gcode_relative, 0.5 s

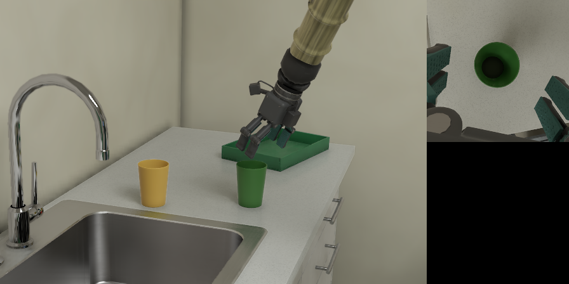R 580 -553 148, 36 -24 -90, -54 -84 0, 112. Camera 504 1054 598, 11 -96 -26, -99 -12 3

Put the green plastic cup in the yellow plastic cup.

G91 G1 X7.4 Y-4.6 Z-19.5 A0.0 B0.0 C0.0 S97.9
